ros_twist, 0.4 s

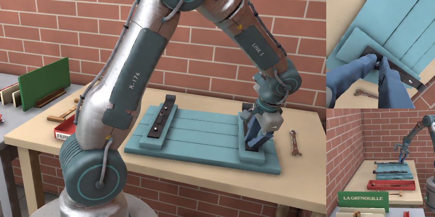R 415 -330 57, 32 17 -93, 82 44 36, 12. Base. Camera -460 -280 518, 88 23 -41, 27 -96 4

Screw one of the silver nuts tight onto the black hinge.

twist: {linear: {x: 0.001, y: -0.008, z: -0.001}, angular: {x: 0.00, y: -0.01, z: -1.53}}
gripper: {position: 0.010}
cmd_vel: {linear: {x: 0.000, y: 0.000}, angular: {z: 0.000}}
